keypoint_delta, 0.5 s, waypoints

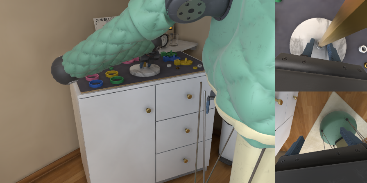R 405 674 1140, -8 98 -16, 90 0 -44, 110. L 27 482 1392, -22 79 58, 94 0 35, 40. Camera 1329, -1 42 91, 100 3 0

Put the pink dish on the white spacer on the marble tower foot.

R500500500 L494496488516499502499499504
